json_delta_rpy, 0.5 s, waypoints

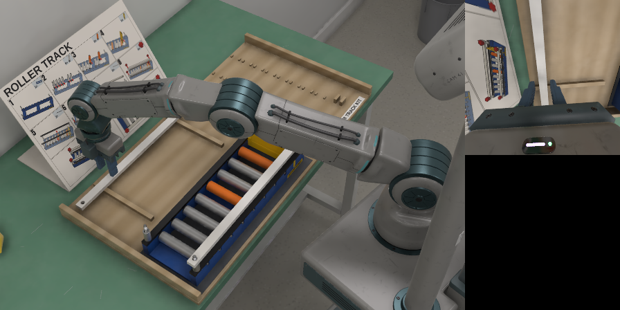R 672 360 891, 0 0 -100, -98 -20 0, 30. Base. Camera -303 790 2088, 50 -42 -76, -68 -73 -4

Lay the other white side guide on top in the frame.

{"arm": {"position": {"x": 18.9, "y": -96.9, "z": -13.6}, "rotation": {"roll": 0.1, "pitch": 0.0, "yaw": 0.0}}}
